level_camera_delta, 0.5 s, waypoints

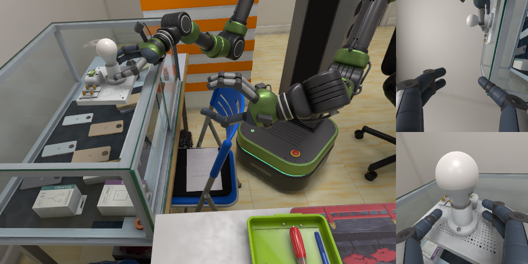R -259 374 673, -89 26 -36, -38 0 93, 74, tips 0 -46 145, 12 45 147, -12 45 147. L 9 341 463, -97 -22 11, -22 97 0, 59, tips 0 39 145, 12 -38 147, -12 -38 147. Camera 1303, -4 69 72, 100 6 0

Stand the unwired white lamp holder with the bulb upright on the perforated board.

R544488518500500500501t500499500i500501500m500501500 L500500500500500500501t500500500i500500500m500500500
